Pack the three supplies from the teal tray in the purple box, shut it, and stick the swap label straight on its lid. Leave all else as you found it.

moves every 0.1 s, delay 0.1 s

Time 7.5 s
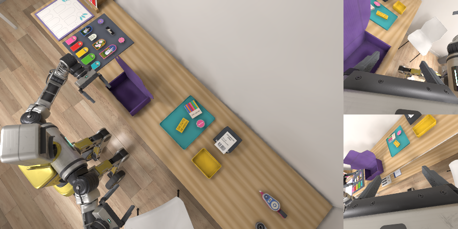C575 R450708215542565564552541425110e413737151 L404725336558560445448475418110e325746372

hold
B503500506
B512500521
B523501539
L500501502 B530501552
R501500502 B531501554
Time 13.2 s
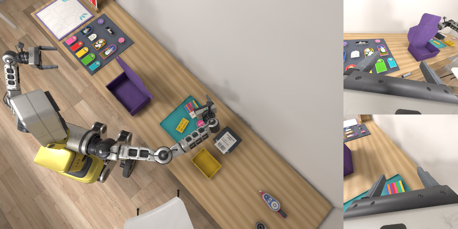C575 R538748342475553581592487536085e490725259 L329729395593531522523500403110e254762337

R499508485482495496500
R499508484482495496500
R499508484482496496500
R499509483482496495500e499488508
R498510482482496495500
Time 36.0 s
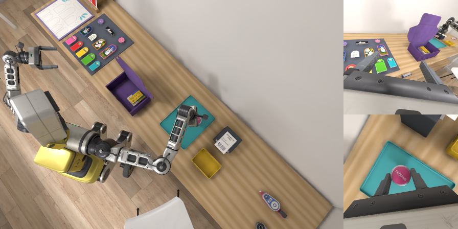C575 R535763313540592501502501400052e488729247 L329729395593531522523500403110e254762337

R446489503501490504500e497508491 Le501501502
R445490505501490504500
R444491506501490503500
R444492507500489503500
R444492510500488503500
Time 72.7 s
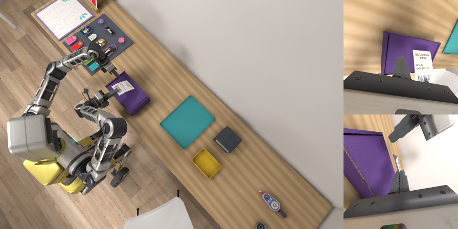C575 R418741350568531566522405522000e437689286 L414749376530594482563467430000e334727372

R500500500
hold
R502508501500501500500
R504517503
R505523504500502500500
R505524503499502501500
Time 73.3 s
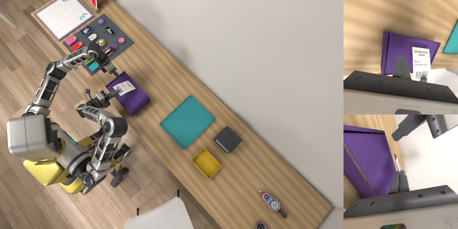C575 R419746351569531565522405521000e437691287 L414749376530594482563467430000e334727372

R502520501498501502500 L507502496
R500515499497500503500 L516503489
R499512498497500504500 L526506482500501500500
R499511498496500505500 L531508478
R499510499496500504500 L530513477501501500500
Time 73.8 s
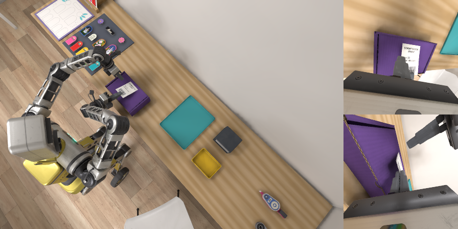C575 R420755351568537563527407525000e438697290 L422751371529594482562467429000e339727371

R498510499497500504500 L526517477
R498510499497500504500 L520518481
R499509499497500504500 L513514487
R500505499498500502500 L506507493
R500502500499500501500 L502503497
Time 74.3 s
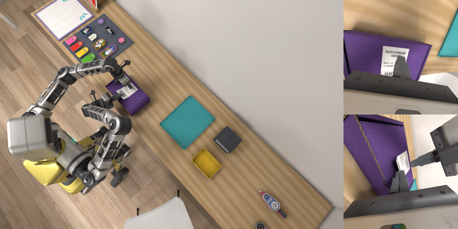C575 R419760350565546560534411531000e440699290 L434758362529594482562467429000e349730367

hold
hold
hold
hold
L500505500499501501500
L500510500
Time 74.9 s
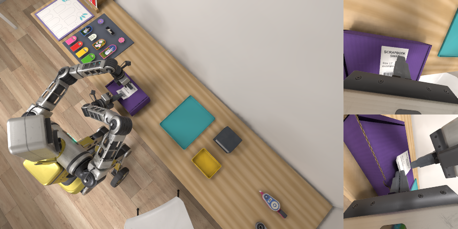C575 R419760350565546560534411531000e440699290 L434759361529594482562467429000e349730367

L500512500
L500509500
L500505500
L500503500
L498496499
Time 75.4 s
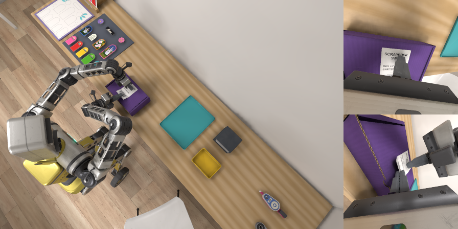C575 R419760350565546560534411531000e440699290 L434762361529594481562467428000e349732367

L496489496
L489489490
L483496485
L486508488
R500500500500500500514 L493515494
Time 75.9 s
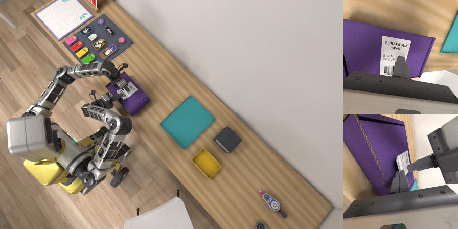C575 R419760350565546560534411531000e440699290 L429760356529594481562467428000e346731368

R499497500 L498512498
R499494499499500500500
L500503500
hold
hold
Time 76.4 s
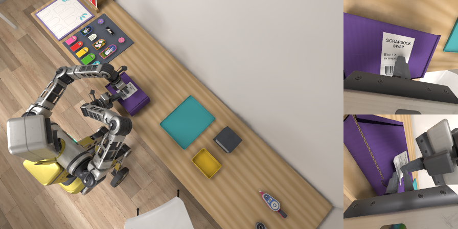C575 R419759350565547560534412532014e440699290 L428763355529594481562467428000e343734369

R500500500
R498498498
R495496495
R492494493
R491493493
R490493492
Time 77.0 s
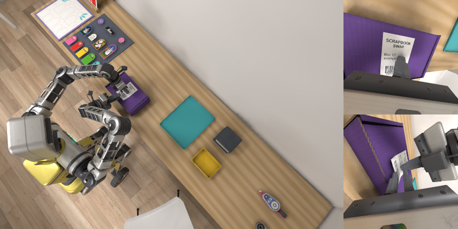C575 R416757348565547560534412532014e439698290 L428763355529594481562467428000e343734369

R490493490e494492500
R494491485e495484494
R499489479e496479488 L500502500
R501487473e498476483 L499494499
R502485470e497472480 L496486496
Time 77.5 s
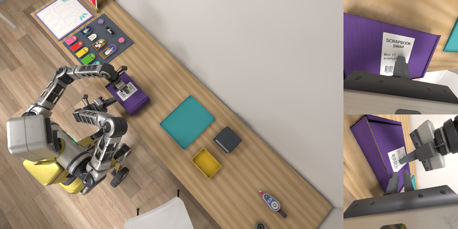C575 R413752339565547560534412532014e437691287 L428763355529594481562467428000e343734369

R502487474e498478482 L486487488
R501491481 L478495481
R500496491 L482505485
R500498497 L492509492
L498512498
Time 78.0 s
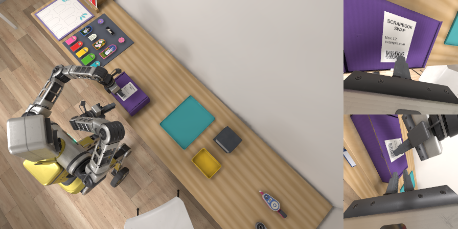C575 R414747329565547560534412532014e437682279 L421760349529594482562467428000e338733371

L500511500
L500507500
hold
hold
R507500493500500500526 L500490500
